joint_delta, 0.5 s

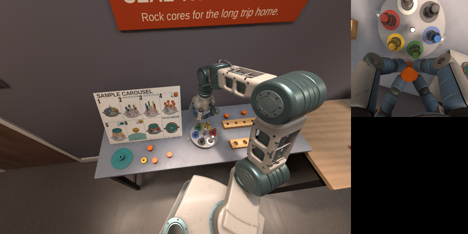R joints -5 -49 16 107 0 61 -49, 433 295 124, -3 -5 -100, -21 98 -4, 23, tips 0 -21 156, 20 0 157, 0 21 157, -20 0 156. Torso joints 553. Base. Head 31 55. Camera 2 200 714, 49 29 -82, 51 -86 0

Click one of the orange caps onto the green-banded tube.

R513454473556508472425485t500515493i475500487m500474486r523500487
